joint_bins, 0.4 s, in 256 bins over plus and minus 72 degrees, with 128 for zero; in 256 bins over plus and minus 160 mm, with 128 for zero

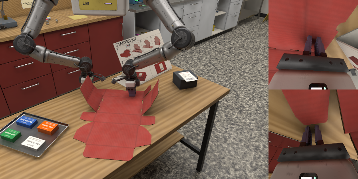R joints 42 25 -115 108 30 -71 14, 201 -73 12, 0 0 -100, 100 2 0, 13. L joints 47 40 -120 113 29 -65 8, 221 198 16, 0 8 -100, -100 3 0, 13. Torso joints 529. Base. Camera 1319 316 740, -84 -8 -53, -10 100 0

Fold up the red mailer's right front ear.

128 127 128 128 128 127 128 36 128 128 128 128 128 128 128 36 128 128 128 128
